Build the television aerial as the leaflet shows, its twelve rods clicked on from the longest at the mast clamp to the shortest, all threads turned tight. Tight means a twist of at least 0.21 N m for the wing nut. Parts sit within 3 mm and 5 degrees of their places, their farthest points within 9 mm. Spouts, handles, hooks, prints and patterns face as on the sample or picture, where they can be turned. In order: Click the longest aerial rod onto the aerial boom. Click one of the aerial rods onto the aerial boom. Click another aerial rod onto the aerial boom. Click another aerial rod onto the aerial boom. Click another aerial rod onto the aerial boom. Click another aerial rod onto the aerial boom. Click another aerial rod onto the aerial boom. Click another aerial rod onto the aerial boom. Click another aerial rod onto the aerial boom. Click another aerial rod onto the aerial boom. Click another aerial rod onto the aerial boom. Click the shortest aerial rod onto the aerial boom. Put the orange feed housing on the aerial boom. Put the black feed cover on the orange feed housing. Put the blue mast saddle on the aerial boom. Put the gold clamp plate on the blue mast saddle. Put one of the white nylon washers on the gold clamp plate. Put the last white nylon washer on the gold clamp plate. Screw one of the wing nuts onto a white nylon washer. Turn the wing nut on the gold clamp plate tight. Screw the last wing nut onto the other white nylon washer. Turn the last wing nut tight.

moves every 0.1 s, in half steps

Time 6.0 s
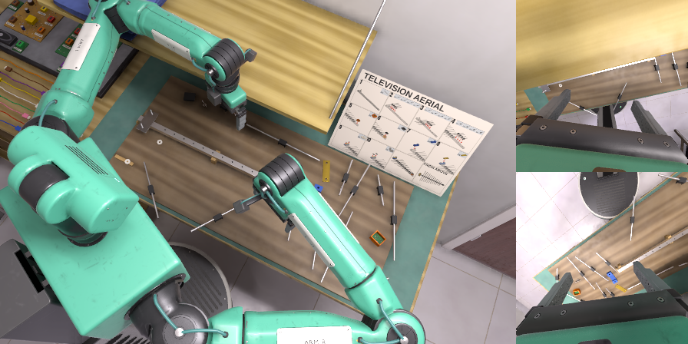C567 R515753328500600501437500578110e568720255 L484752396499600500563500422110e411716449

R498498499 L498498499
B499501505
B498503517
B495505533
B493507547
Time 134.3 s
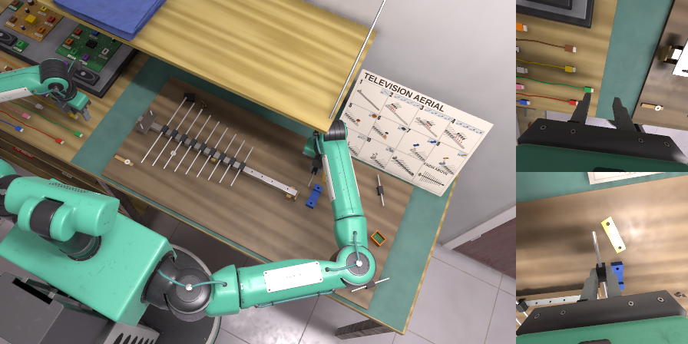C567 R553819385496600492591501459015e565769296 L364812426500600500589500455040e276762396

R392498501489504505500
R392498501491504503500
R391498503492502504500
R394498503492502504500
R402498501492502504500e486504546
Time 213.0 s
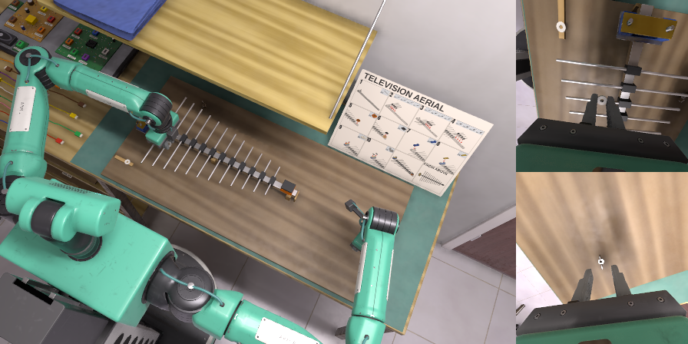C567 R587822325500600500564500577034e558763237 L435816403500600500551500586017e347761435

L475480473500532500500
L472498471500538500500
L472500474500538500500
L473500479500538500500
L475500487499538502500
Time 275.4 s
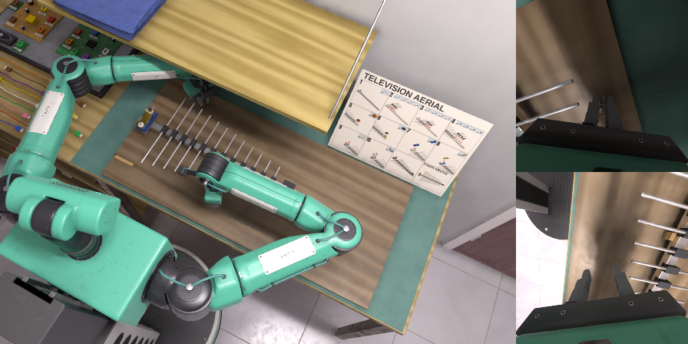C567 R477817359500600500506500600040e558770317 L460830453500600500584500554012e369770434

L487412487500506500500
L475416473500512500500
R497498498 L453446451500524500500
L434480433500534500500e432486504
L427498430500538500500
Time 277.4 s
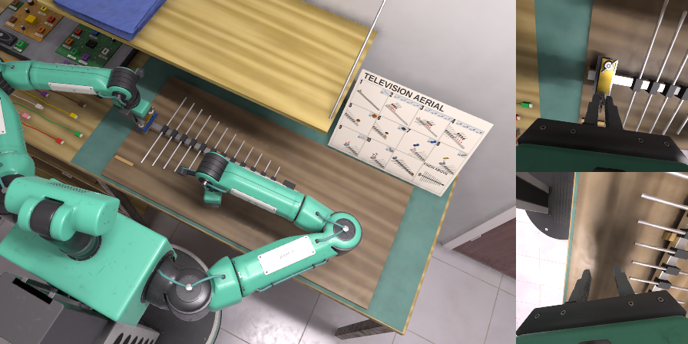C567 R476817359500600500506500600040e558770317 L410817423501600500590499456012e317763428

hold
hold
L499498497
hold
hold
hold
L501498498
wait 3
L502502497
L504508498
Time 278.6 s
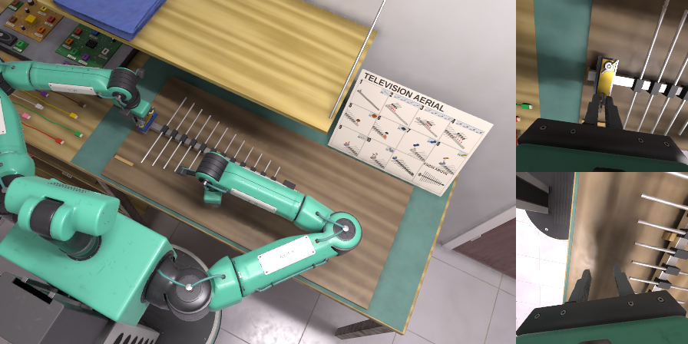C567 R476817359500600500506500600040e558770317 L410818423501600500589499455012e317764428

L502512497
L501512498e506498502
hold
L500508500500500500500
hold
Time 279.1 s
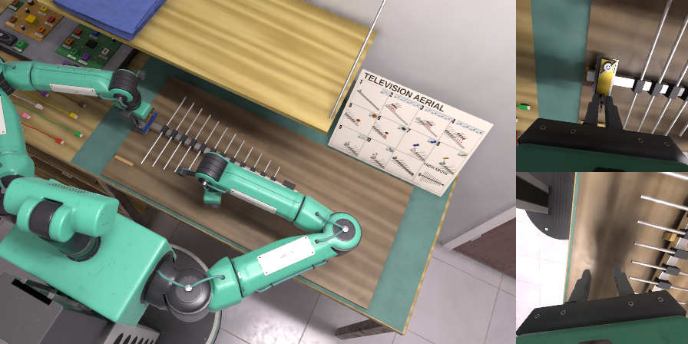C567 R476817359500600500506500600040e558770317 L410819423500600500589500455012e318763428

hold
L502500501
L502496501
hold
hold
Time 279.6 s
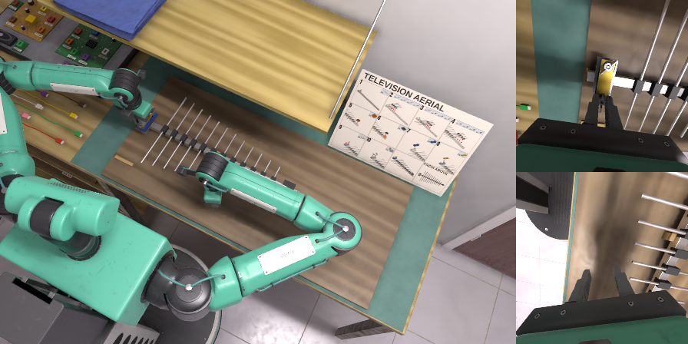C567 R476817359500600500506500600040e558770317 L410819423500600500589500455012e318763428

L501502498
L501508498
hold
L502508501
L502508501
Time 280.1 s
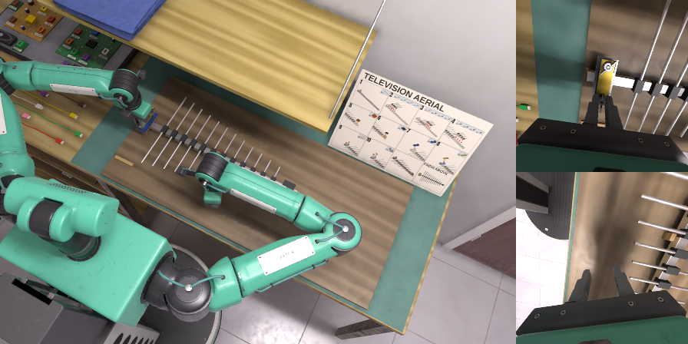C567 R476817359500600500506500600040e558770317 L410819423500600500589500455012e318763428

hold
hold
L502502501
L500496500
L499496497
L499498494
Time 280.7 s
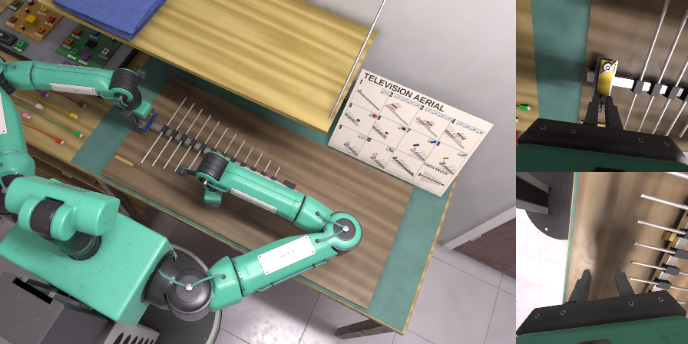C567 R476817359500600500506500600040e558770317 L411819423500600500589500455012e318763428

L499504494
L498508496
L499508497
hold
hold
hold
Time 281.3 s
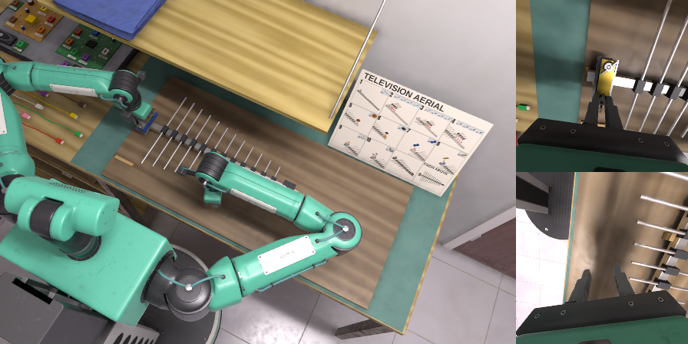C567 R476817359500600500506500600040e558770317 L410820423500600500589500455012e317764428

L501502498500516500500
L501500498500536500500
L501500498502568501500
L501500498502596501500
L500500500502610501500e502498501
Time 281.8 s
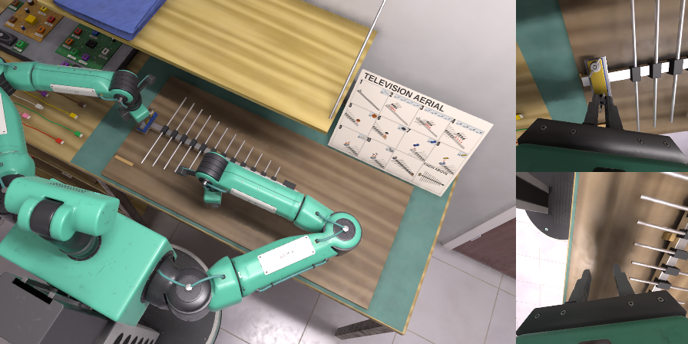C567 R476817359500600500506500600040e558770317 L410820423500600500560500420012e318764428

L500500500502606501528
L498500499502568501500
hold
L499498497
L501498498500498500500
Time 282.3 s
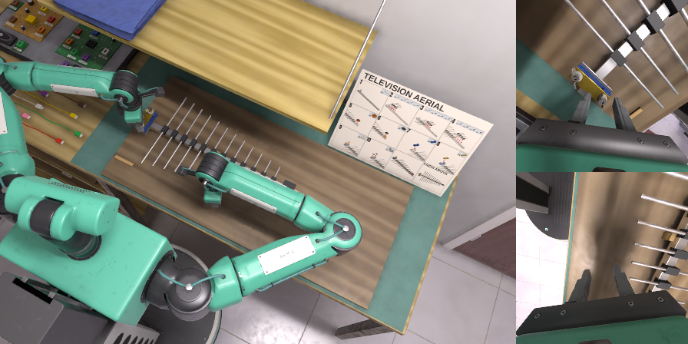C567 R476817359500600500506500600040e558770317 L410820423500600500514500401040e318764428

L501496498500484500500
L498496499500464500500
L499496497501434498500
L499498497499408497500e500498500
L499498497498394499500
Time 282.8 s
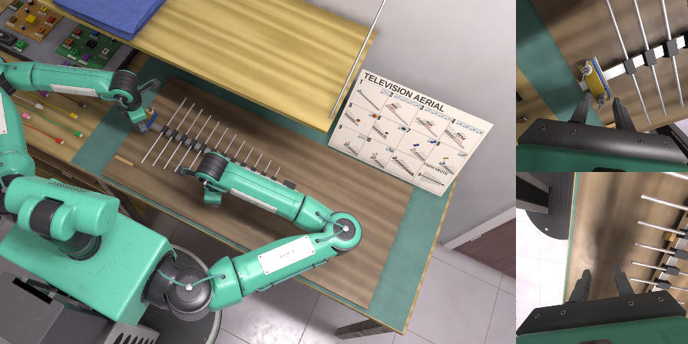C567 R476817359500600500506500600040e558770317 L410819423500600500556500417040e318764428

L498498499498390499500
L498498499500390500500
L499500497500392500500e499498502
L501500498500392500500
L501498498499390497500
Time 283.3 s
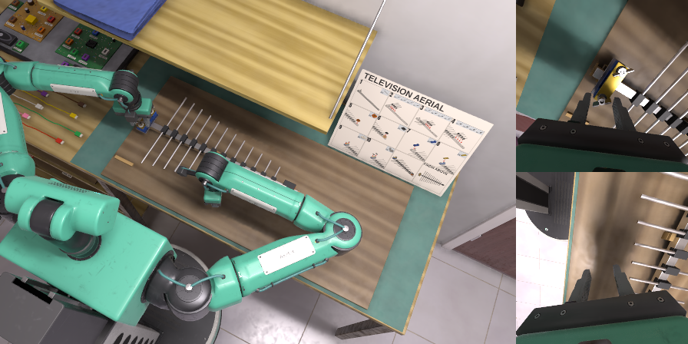C567 R476817359500600500506500600040e558770317 L410820423500600500600500502040e318764428

L499498497499390497500
L498498499498392499500e502496501
L498498499500392500500
L501498498500390500500
L499498497498390499500
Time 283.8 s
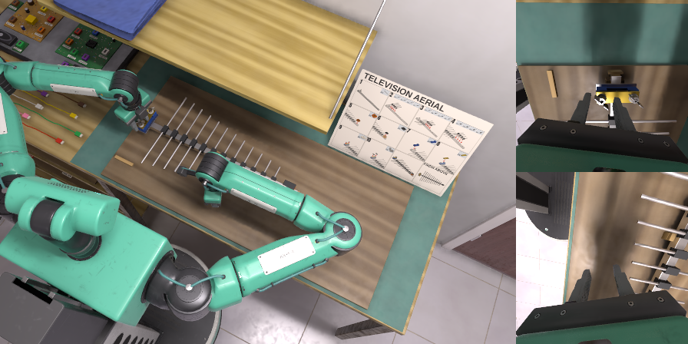C567 R476817359500600500506500600040e558770317 L410819423500600500552500586040e318764428

L499498497499390497500
L499498497501390498500e502496501
L499500497500392500500
L499498497500392500500
L500498500498390499500
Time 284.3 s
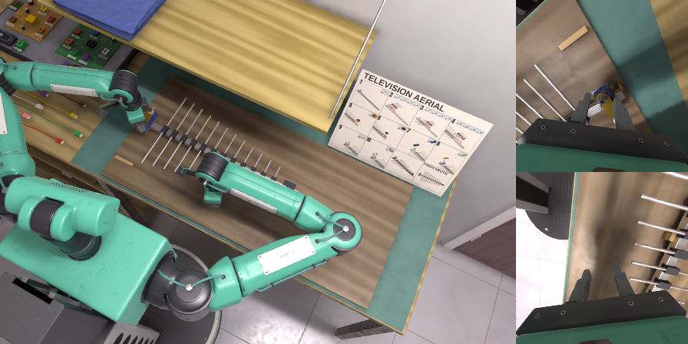C567 R476817359500600500506500600040e558770317 L410819423500600500456500590040e318764428

L500498500498390499500
L498500499500390500500e502500501
L499498497500392500500
L499498497501392498500
L499500497500390500500e499500502
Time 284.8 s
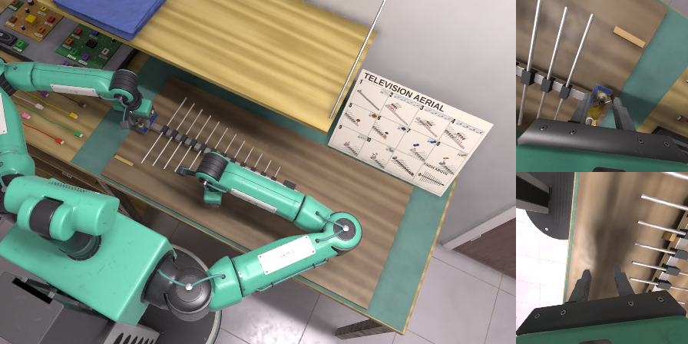C567 R476817359500600500506500600040e558770317 L410819423500600500401500511040e318765428

L499498497498390499500
L501498498498392499500
L499498497500390500500
L499498497500390500500e499498502
L499498497501398498500
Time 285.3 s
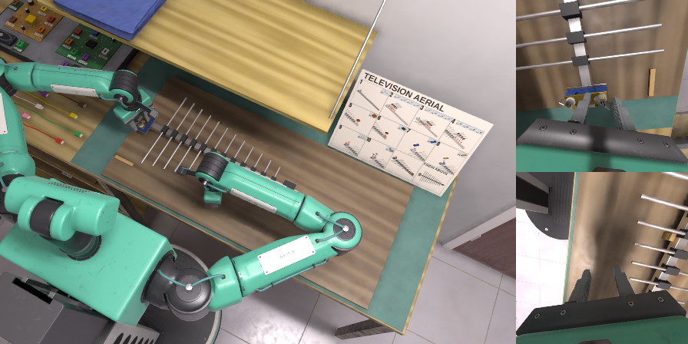C567 R476817359500600500506500600040e558770317 L410819423500600500438500422040e318765428

L498498499500436500500
L498498499500476500500
hold
L501498498500500500460
hold
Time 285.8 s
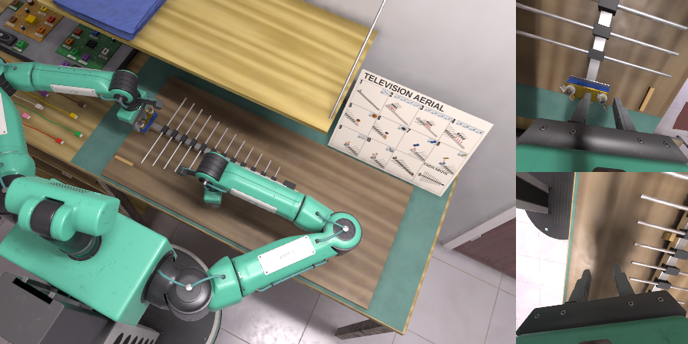C567 R476817359500600500506500600040e558770317 L410819423500600500463500407038e318765428

hold
hold
hold
hold
L498498499500504500500
L498500499500516500500
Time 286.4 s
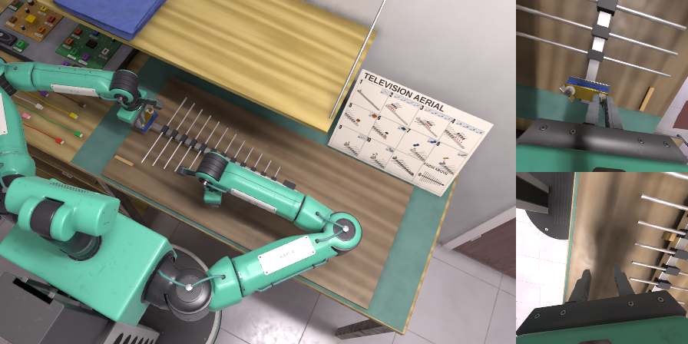C567 R476817359500600500506500600040e558770317 L410819423500600500461500408011e318765428

L498500499500534500500
L499500497500566500500
L498500499502594501500e502496501
Re500492500 L498500499502606501500
L498500499502608501500
